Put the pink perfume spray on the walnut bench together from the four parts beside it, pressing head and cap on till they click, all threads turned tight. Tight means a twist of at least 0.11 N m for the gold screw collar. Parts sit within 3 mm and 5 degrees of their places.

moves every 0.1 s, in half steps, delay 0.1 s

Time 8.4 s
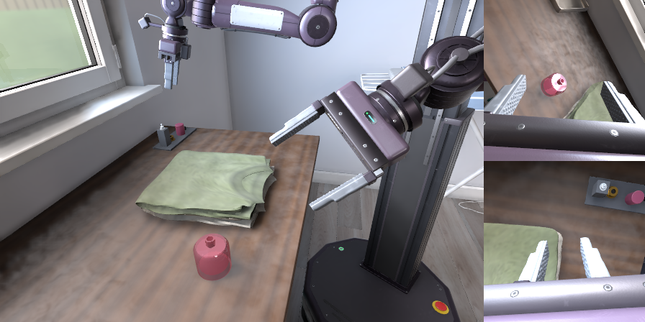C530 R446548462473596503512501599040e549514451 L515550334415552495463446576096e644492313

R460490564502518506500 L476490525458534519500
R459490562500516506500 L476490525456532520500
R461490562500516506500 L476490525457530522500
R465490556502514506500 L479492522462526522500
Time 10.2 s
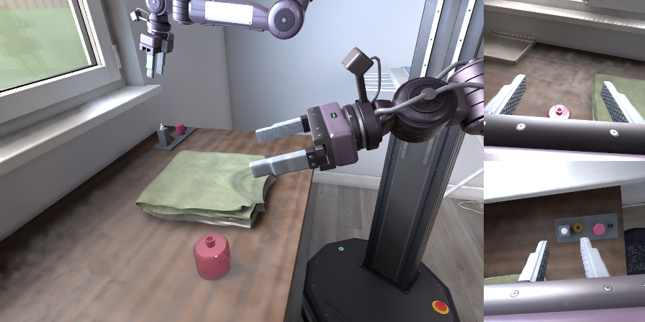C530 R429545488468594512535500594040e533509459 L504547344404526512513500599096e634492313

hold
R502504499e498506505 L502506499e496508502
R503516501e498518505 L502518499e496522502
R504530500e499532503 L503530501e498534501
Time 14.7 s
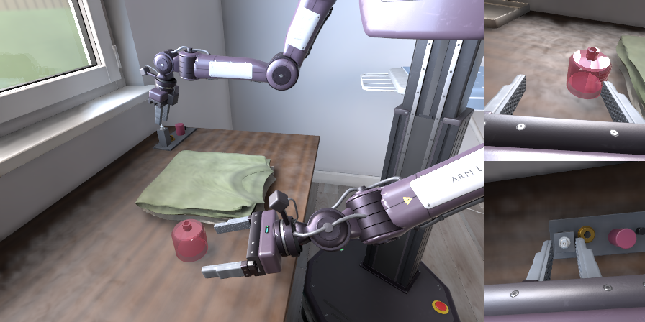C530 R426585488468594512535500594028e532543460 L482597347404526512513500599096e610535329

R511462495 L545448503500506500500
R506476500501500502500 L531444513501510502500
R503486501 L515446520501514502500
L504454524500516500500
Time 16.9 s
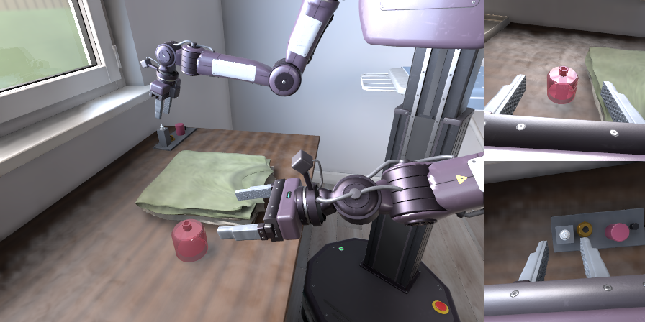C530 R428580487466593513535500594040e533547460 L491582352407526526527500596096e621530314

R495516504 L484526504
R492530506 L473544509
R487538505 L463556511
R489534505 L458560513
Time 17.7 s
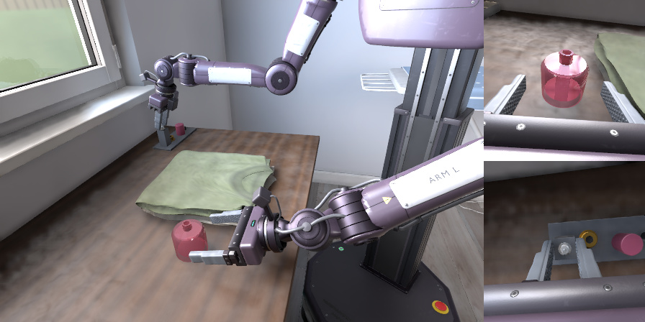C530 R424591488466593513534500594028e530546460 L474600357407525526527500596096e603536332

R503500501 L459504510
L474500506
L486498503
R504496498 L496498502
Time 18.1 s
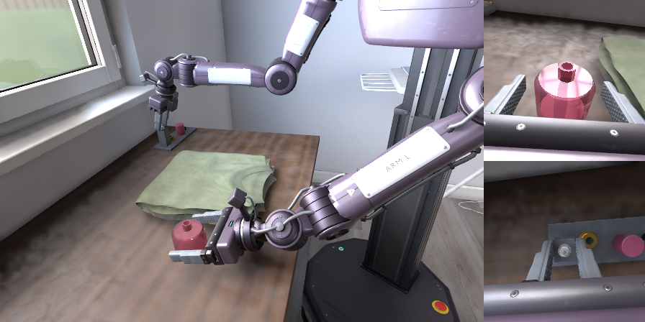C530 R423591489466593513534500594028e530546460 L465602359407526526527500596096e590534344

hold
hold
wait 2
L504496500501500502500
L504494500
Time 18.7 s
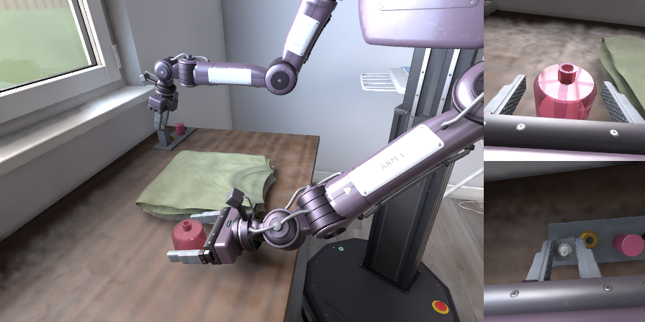C530 R424591489466593513534500594028e530546460 L465602359407526526527500596096e589533346

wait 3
R503498501500500500472 L504496500500500500460
L504496500500500500460
L504496500500500500460
R504496498
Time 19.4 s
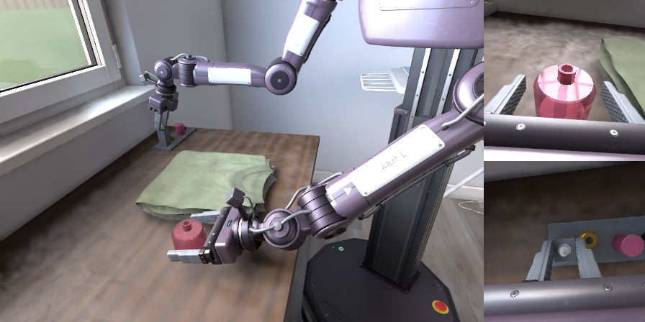C530 R424591489467593513534500594028e530546460 L465602360407525526527500596096e589534346

hold
L504496498500500500460
L504496498500500500460
L504496500500500500490
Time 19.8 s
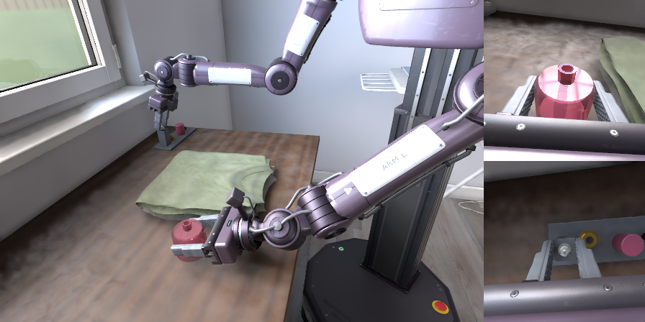C530 R424591489467593513534500594028e530546460 L465602360407525526527500596067e589534346

L504496500498500501490
L504496500498500501490
R503494501 L504496498500500500500
R502486499
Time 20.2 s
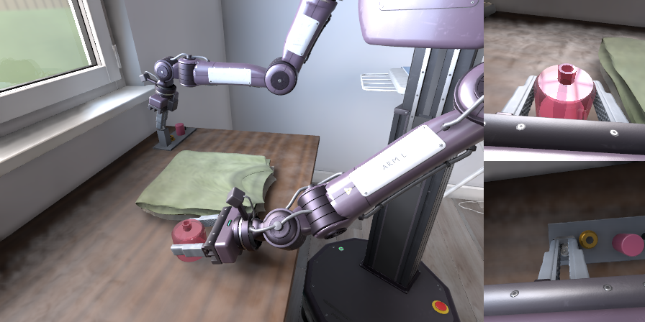C530 R424591489467593513534500594010e530546460 L465601360407525526527500596067e589534346

R502470499
R502454499 L504496500
R503440501
R504434500
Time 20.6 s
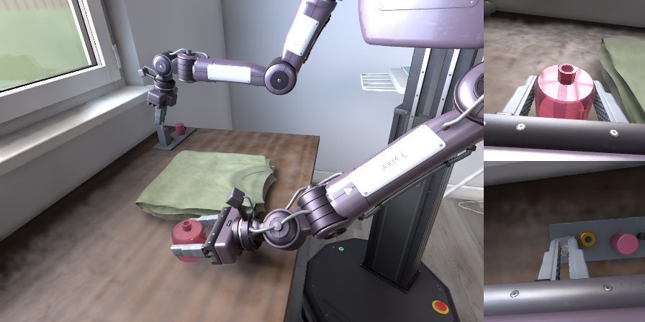C530 R423586489466593513534500594010e530546460 L465601359407525526527500596067e589534346

R508438488498496501500
R513450469498492501500
R519468442500486500500
R528484417502478499500
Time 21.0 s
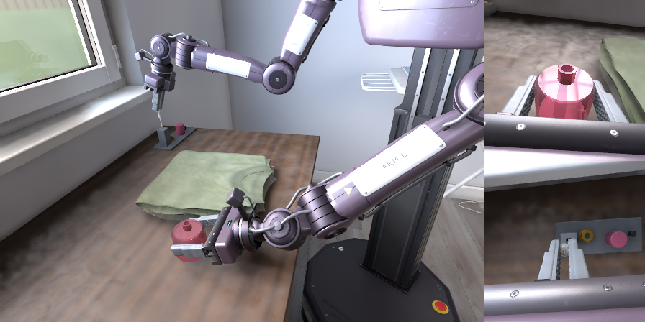C530 R425573485466593511532501595010e529546459 L465601359407525526527500596067e589534346

R536494403500474500500
R536498399499474498500
R536498399499472498500
R538500398500472500500
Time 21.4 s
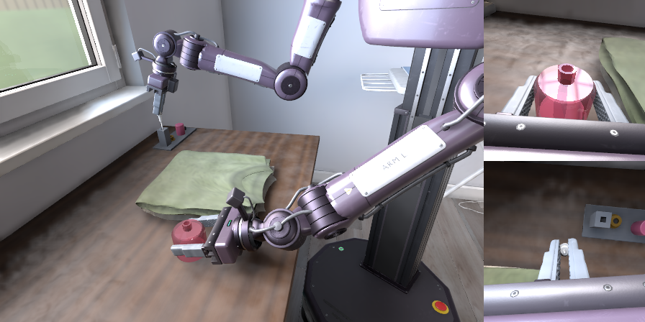C530 R431571465465593505514500599010e536549454 L465601359407525526527500596067e589534346

R537500396498474501500
R537498396498474501500
R538498398500472500500
R538498398500472500500
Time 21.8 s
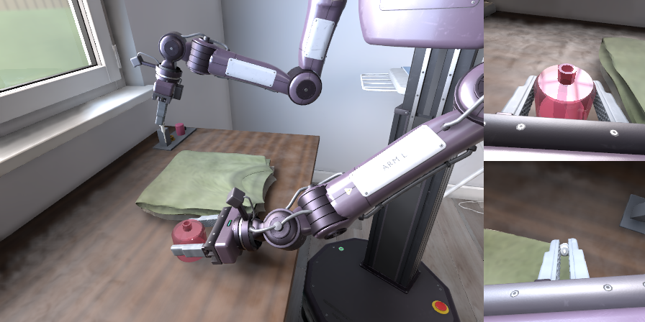C530 R439571442464593498493500600010e544551448 L465601359407525526527500596067e589534346

R536498399499472498500
R538498398499472498500
R537498396498472501500
R537498396498474501500
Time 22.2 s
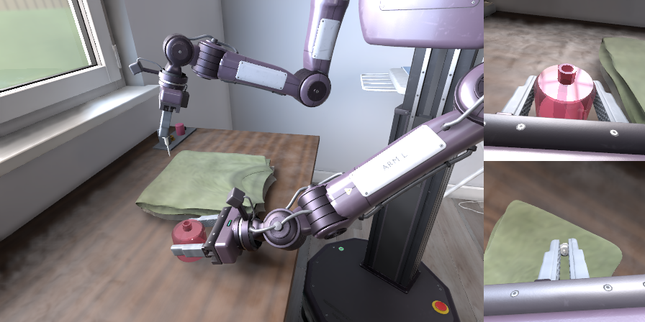C530 R447571419466594491472499596010e548552445 L465601359407525526527500596067e589534346

R538498398498474501500
R538498398500472500500
R538496398500472500500
R538498398500472500500
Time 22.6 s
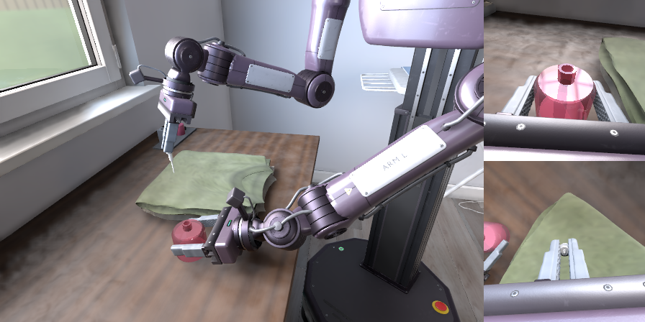C530 R455571396468593483453500588010e549552442 L465601359407525526527500596067e589534346

R538498398498472501500
R538498398498474501500
R538500402499474498500
R534504410499476498500
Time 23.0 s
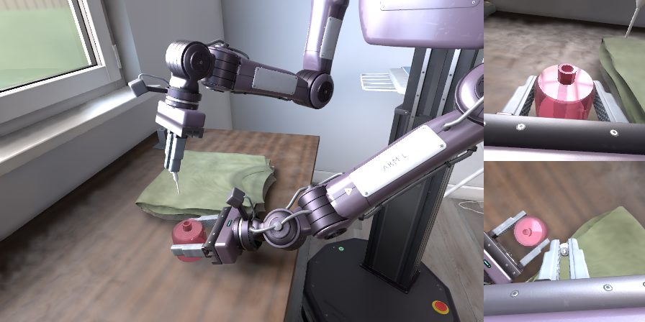C530 R463571374472593477435500576010e547551437 L465601359407525526527500596067e589534346

R529506429498480501500
R519510457498488501500
R510510483
R505504496500498500500
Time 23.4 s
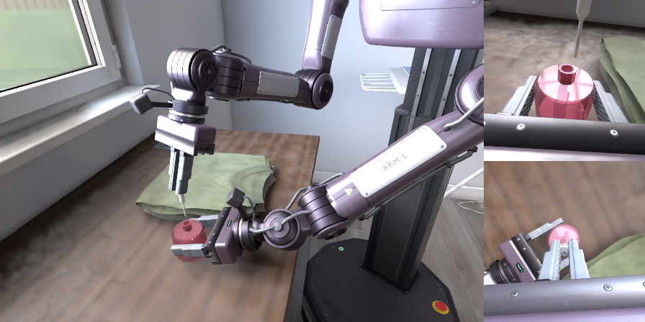C530 R468573358477593473425500566010e545549431 L465602359407525526527500596067e589534346

hold
hold
hold
R502504499
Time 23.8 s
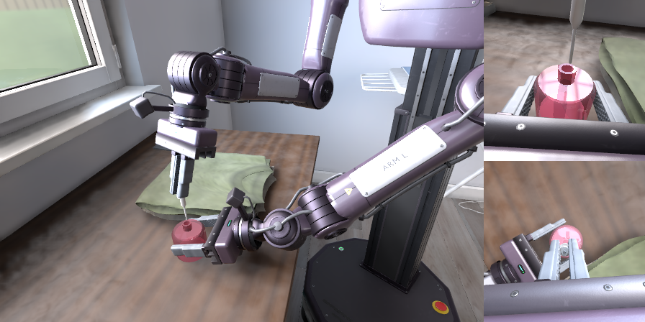C530 R468574357477593473424500566010e545549431 L465601359407525526527500596067e589534346

R501514497
R500532500
R501544502
R503546501
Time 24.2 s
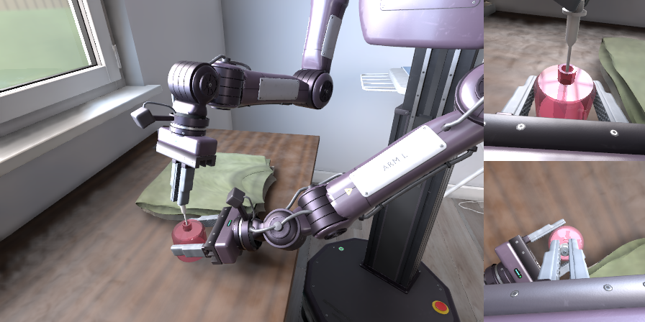C530 R468579357477594473425500566010e545549432 L465601359407525526527500596067e589534346

R504542498
R502534499
R503526501
R503516501
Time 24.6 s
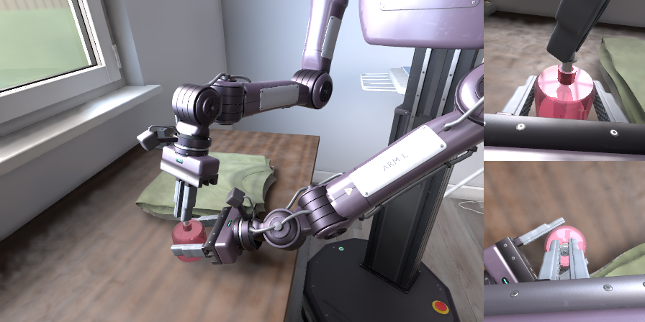C530 R468588357477594473425500566010e545550434 L465601359407525526527500596067e589534346

R503508501501500502518
hold
hold
hold
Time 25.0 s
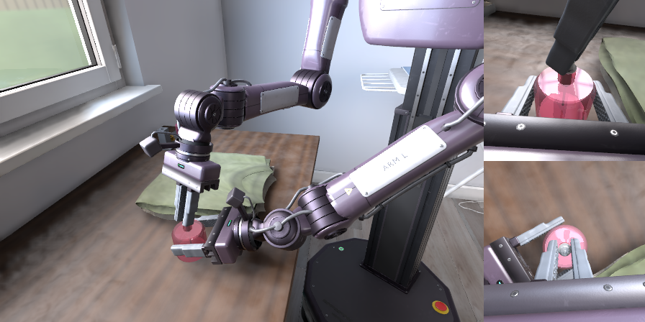C530 R468590357476593473424500566023e545550435 L465601359407525526527500596067e589534346

hold
hold
R506486504
R509470511500500500526
R509460527
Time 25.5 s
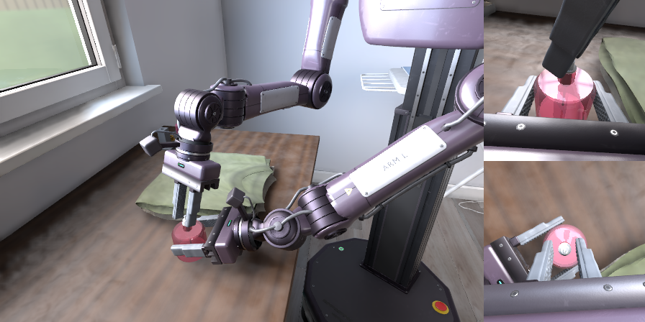C530 R468589357476593473425500566028e546550435 L465601359407525526527500596067e589534346

R502460547501498497500
R491474573503494497500
R482490592505492496500
R475500601507492495500
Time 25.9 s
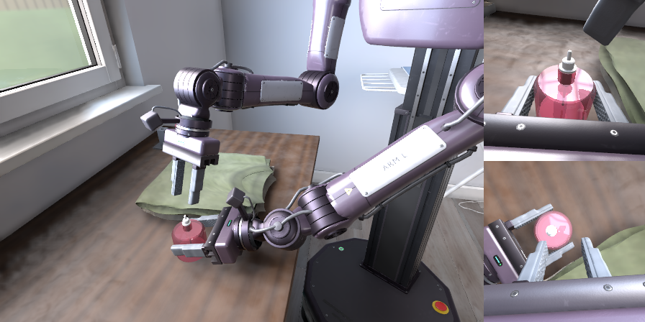C530 R468582368478594474423500564049e551551435 L465601359407525526527500596067e589534346

R472504605508492494500
R473506607508492494500
R473504607507492497500
R472504605507492497500
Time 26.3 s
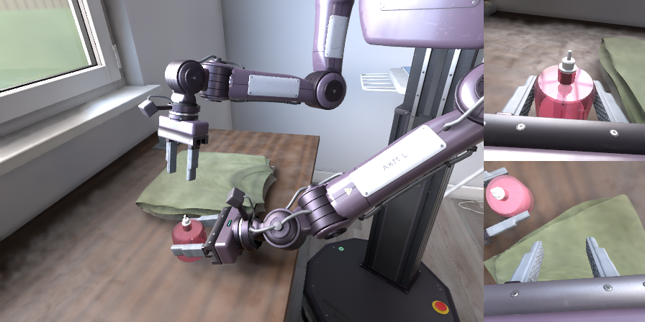C530 R461583391484596477419500559054e553551432 L465601359407525526527500596067e589534346

R470502605507492495500
R471504607507492495500
R473504607509492496500
R473502607509494496500
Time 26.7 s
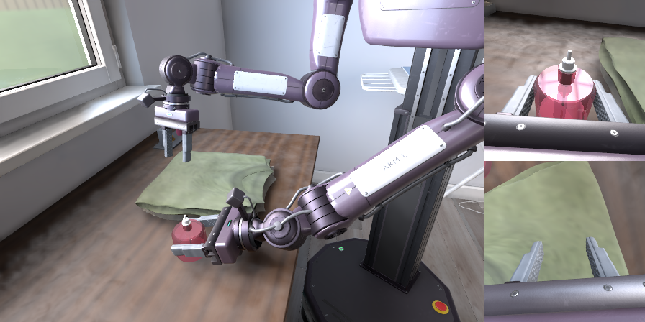C530 R455584415489597481415501553054e548550430 L465601359407525526527500596067e589534346

R471502607507494497500
R471502607507492497500
R472504605509492496500
R473504607509492496500
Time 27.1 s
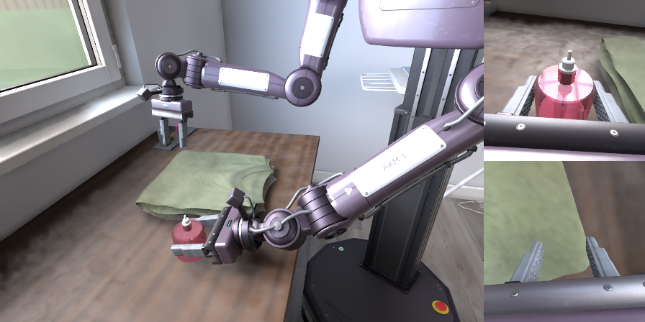C530 R448585438493599486412500548054e539548435 L465601359407525526527500596067e589534346

R473502607507492497500
R471502607508492499500
R470502605508492499500
R473502607507492497500
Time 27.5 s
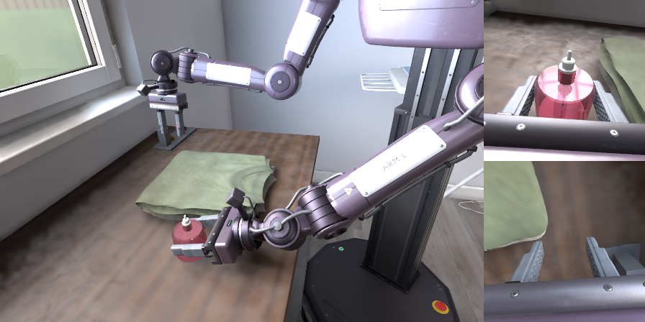C530 R441587462496600491410500543054e528546446 L465601360407525526527500596067e589534346

R473502607507492497500
R474502604508492499500
R475502597508494499500
R482500572506496500500
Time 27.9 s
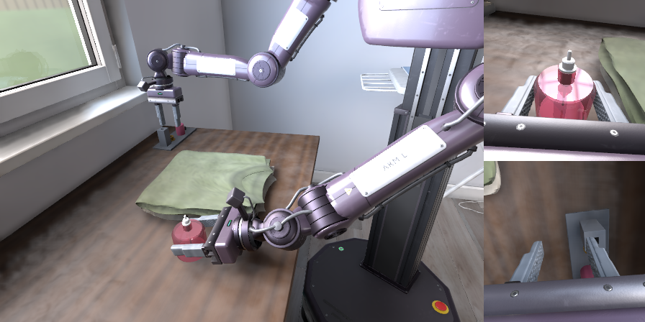C530 R434588486499600496407501537054e519539461 L465601360407525526527500596067e589534346

R489498546504496500500
R498498520
R502496506
hold
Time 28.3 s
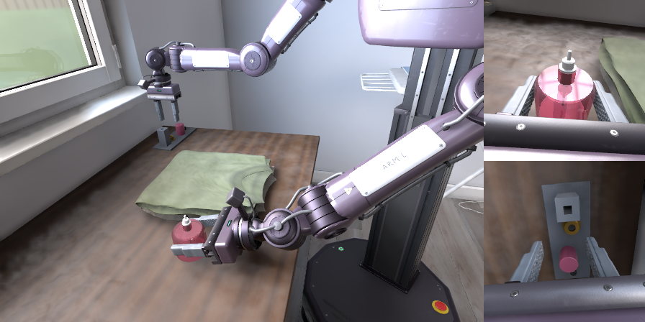C530 R430589497500600499406500534054e515534469 L465601360407525526527500596067e589534346

hold
R504508498
R504520498
R502540499
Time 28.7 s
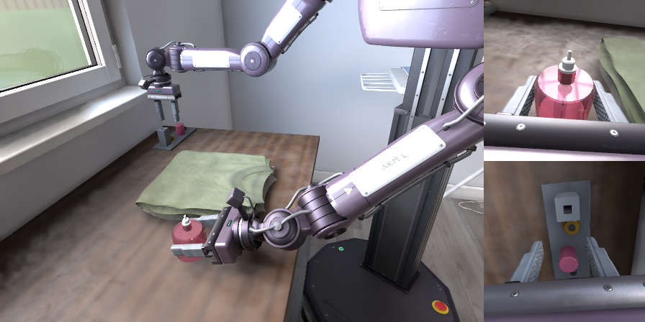C530 R430590497500600500406500534054e515535469 L465602360407525526527500596067e589534346

R503554501
R501556502
R496548502
R492534501
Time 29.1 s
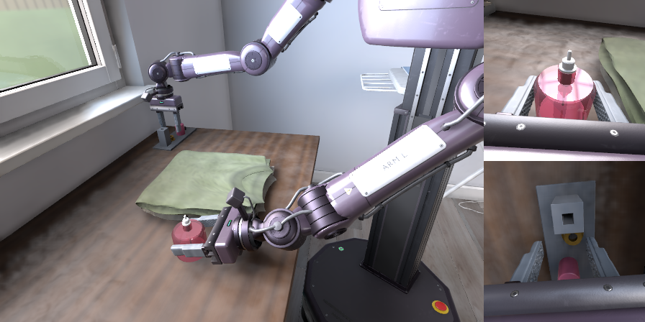C530 R430601497500600500406500534054e515533472 L465601360407525526527500596067e589534346

R490522502
R491510504503500501500
R495506504
hold
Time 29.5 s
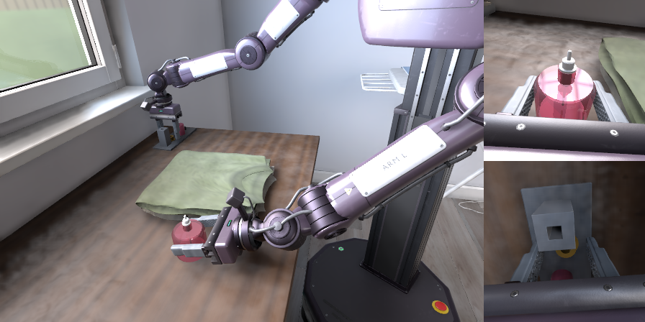C530 R427607498500600500406500534054e511529474 L465601360407525526527500596067e589534346

hold
hold
hold
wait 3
R506496498
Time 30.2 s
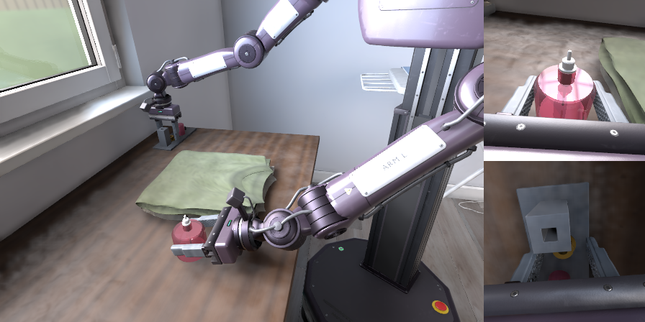C530 R427608499500600501406500534054e510528474 L465601359407525526527500596067e589534346

hold
hold
hold
R504496500498500501460
R504496500498500501460
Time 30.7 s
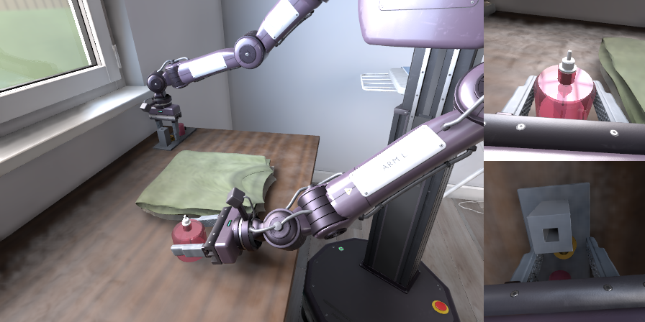C530 R427608498500600501406500534054e510529474 L465601359407525526527500596067e589534346

R504496498500500500460
hold
R504496498500500500460
R504496500500500500462
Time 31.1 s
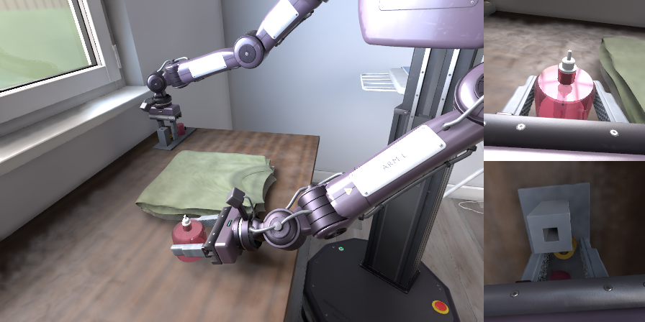C530 R427608498500600500406500534031e510528474 L465601359407525526527500596067e589534346

hold
hold
R506494498
R506490498
R509482496
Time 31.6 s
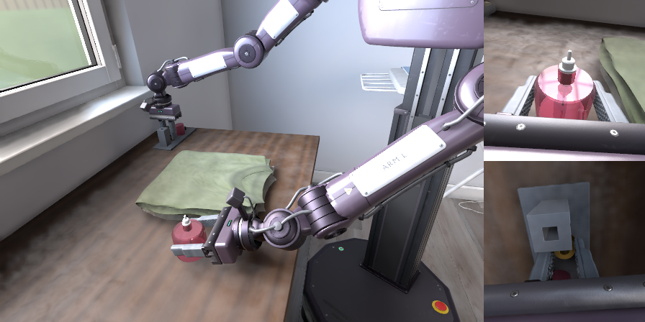C530 R427607498500600500406500534024e510529474 L465601360407525526527500596067e589534346

R517472493
R521456493
R519436499
R513422499500498500500
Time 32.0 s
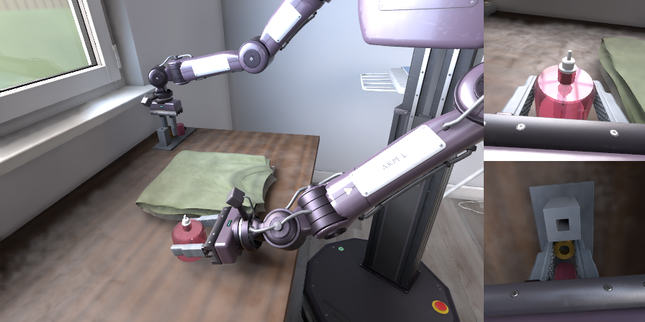C530 R430601498500600500406500534024e514533472 L465601360407525526527500596067e589534346

R511418495500494500500
R513432475500484500500
R519456447499466498500
R525478418499450498500
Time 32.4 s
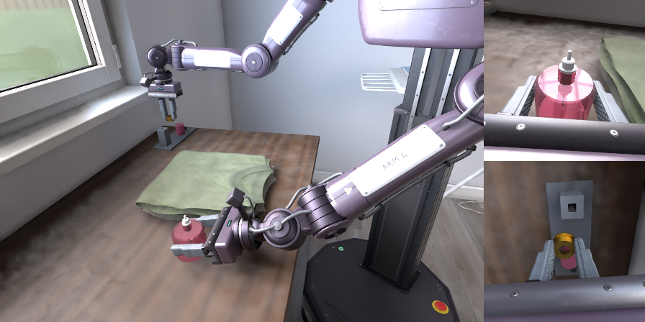C530 R432585496499600501404499529024e516536467 L465601360407525526527500596067e589534346

R527490402500440500500
R529498397500436500500
R531500396499436498500
R530500395499436498500
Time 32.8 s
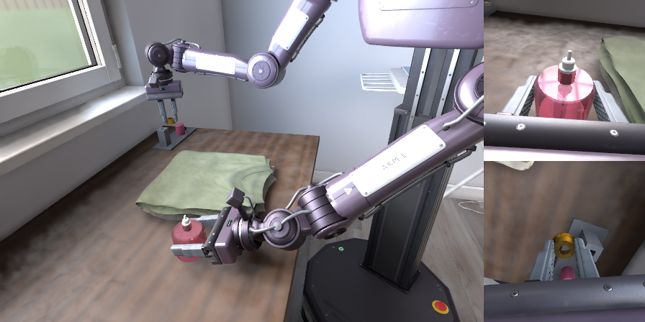C530 R437583476499600501401499486024e520541454 L465602359407525526527500596067e589534346

R530498395499436498500
R531498396499436498500
R529498397500436500500
R529500397500436500500e529506460
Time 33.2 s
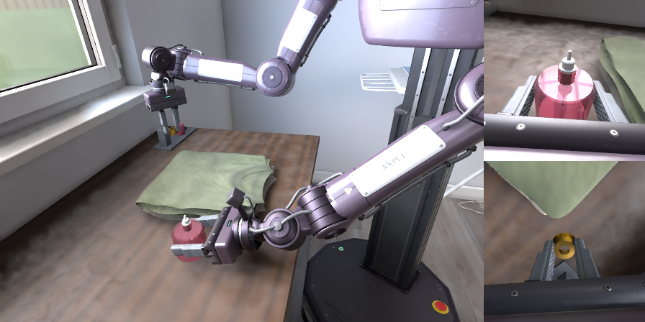C530 R444583453500600501419500441024e525543439 L465601359407525526527500596067e589534346

R531500396497436499500e530508468
R531500396499436498500e527506471
R531498396500436500500e522502474
R531498396500438500500e519500477
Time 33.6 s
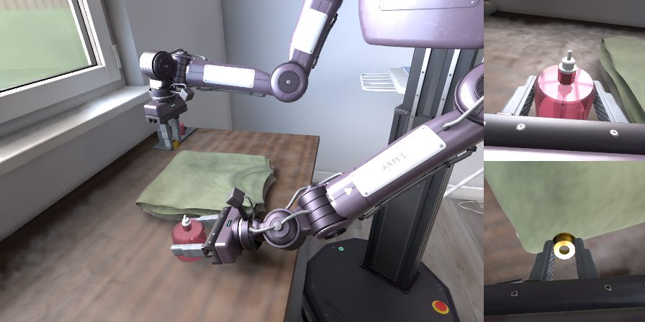C530 R450583430500600501458501409024e532545431 L465601359407525526527500596067e589534346

R529500397497438499500e512496476
R530500399499436498500e506496478
R531498396500436500500e503494481
R531498396498438501500
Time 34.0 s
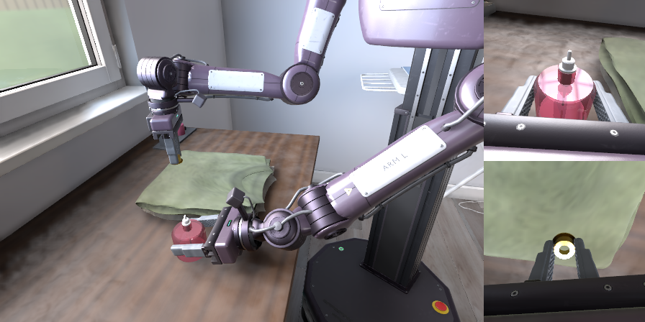C530 R456583407500600501506501400024e536545425 L465601359407525526527500596067e589534346

R530498399498436501500
R531498396500436500500
R531498396499436498500
R530498399499438498500
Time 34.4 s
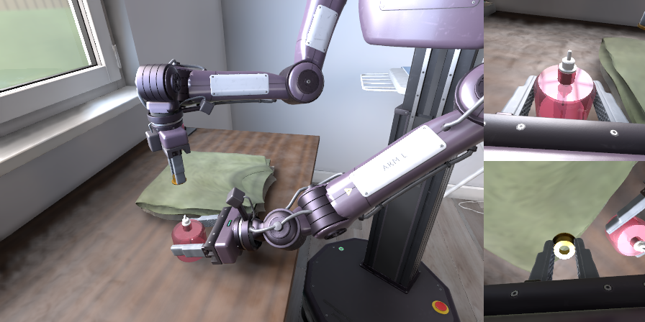C530 R462584384499600501552501415024e535542419 L465601359407525526527500596067e589534346

R529498402498440501500
R526498416498448501500
R519498442500462500500
R512498467500478500500
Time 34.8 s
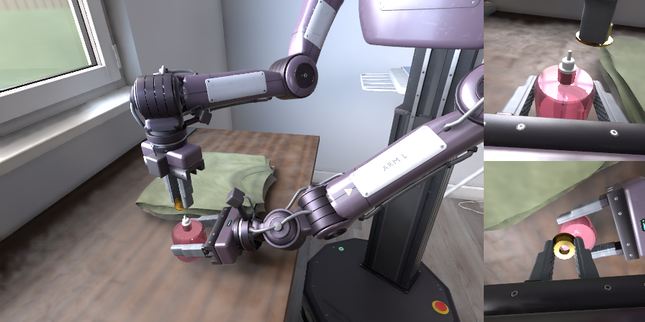C530 R468584362500600501584501446024e530536414 L465602359407525526527500596067e589534346

hold
hold
hold
hold
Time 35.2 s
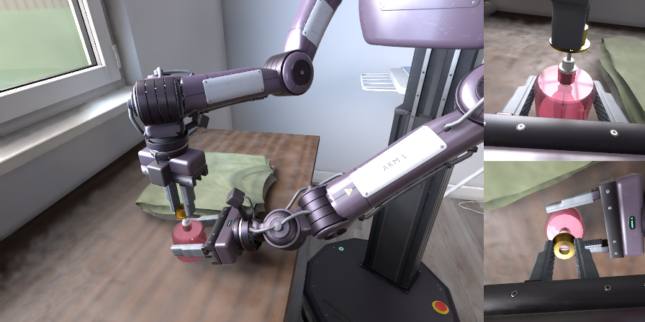C530 R469584358500600501589501455024e527535413 L465602359407525526527500596067e589534346

hold
hold
R503496501
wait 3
R503506501
R503516501
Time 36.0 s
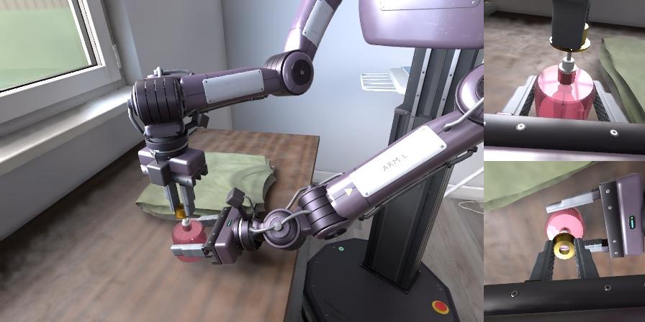C530 R469584358500600501589501455024e527535413 L465602359407525526527500596067e589534346

R503522503
R505524502
R504518500
R504512500
